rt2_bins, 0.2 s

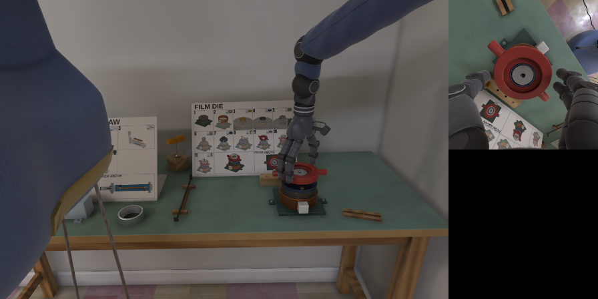R 633 -529 957, 0 0 -100, -78 62 0, 130, tips 0 -77 176, 15 75 178, -15 75 178. Base. Camera -254 -434 1410, 90 15 -41, 15 -99 -4

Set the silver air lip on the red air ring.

0 128 129 139 128 128 128 37 128 128 128 128 128 128 128 128 128 128 128 128
